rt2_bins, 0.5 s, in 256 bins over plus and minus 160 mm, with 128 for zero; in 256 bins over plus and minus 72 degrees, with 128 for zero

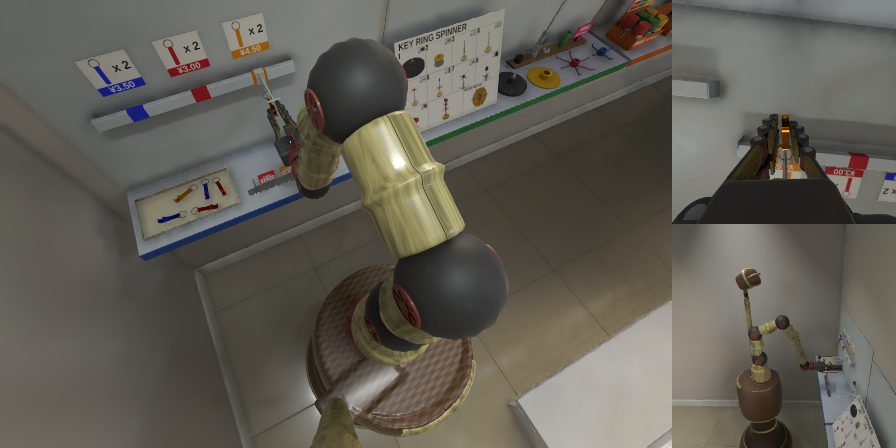R 665 -122 197, 98 -21 -5, 20 97 -15, 17. Base. Camera 26 152 825, 36 -28 -89, -61 -79 0

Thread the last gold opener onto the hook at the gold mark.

0 119 130 128 128 128 128 212 128 128 128
